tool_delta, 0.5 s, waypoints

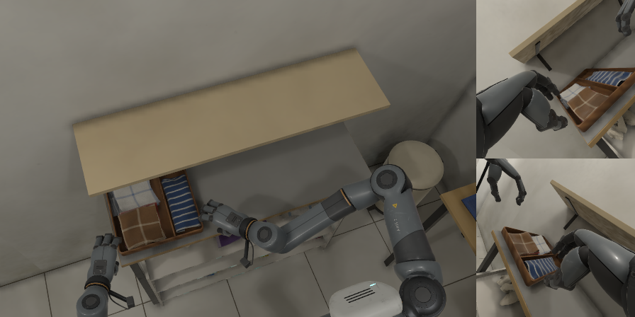R -43 1351 516, -39 89 26, -75 -46 48, 49, tips 17 14 123, 27 79 124, 6 80 125, -16 80 121. L -321 1346 420, -1 88 48, 4 48 -88, 49, tips 17 -14 124, 27 -79 125, 6 -79 125, -16 -80 121. Base. Camera 1501, 2 88 48, 100 -3 0

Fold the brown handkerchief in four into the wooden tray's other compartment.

R477479483500501500507t500497500i500504500m500503500r500503500 L495512489500500500507t500503500i500497500m500496500r500497500 B500500500
